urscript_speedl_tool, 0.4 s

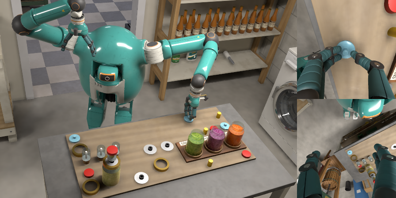R -243 861 1390, 0 100 0, 100 0 -10, 126, tips 0 -75 146, 12 74 147, -12 74 147. L 353 1213 1388, -1 100 0, 23 0 -97, 21, tips 0 18 146, 12 -20 147, -12 -19 147. Base. Camera 1259, 7 63 78, 99 -10 0

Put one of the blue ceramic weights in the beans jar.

speedl(in_tool([0.000, 0.000, 0.000, 0.00, 0.00, 0.00]), a=5) # right
rq_move(0) # right
set_thumb([0.000, 0.000, 0.000]) # right
set_index([0.000, 0.000, 0.000]) # right
set_middle([0.000, 0.000, 0.000]) # right
speedl(in_tool([0.000, 0.001, 0.010, 0.00, 0.00, 0.00]), a=5) # left
rq_move(250) # left
set_thumb([0.000, -0.017, 0.000]) # left
set_index([0.000, 0.018, -0.001]) # left
set_middle([0.000, 0.016, 0.000]) # left
set_base([0.000, 0.000, 0.000])
